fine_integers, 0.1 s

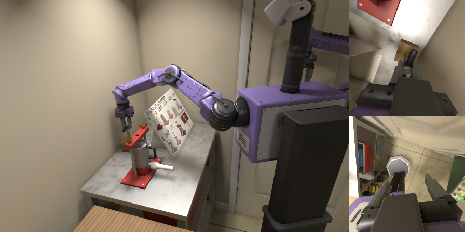R 300 -221 378, 0 0 -100, 0 -100 0, 94. L 476 658 150, 0 0 -100, 19 98 0, 23. Base. Camera -633 513 722, 89 -11 -43, -14 -99 -6
29999,-22079,37810,-31407,-18,-34,9400,47574,65788,14979,3003,31224,18,2293,0,0,0

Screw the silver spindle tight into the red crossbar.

30005,-22084,37808,-31405,-18,-48,9400,47582,65789,15761,3003,31212,18,1291,0,0,0
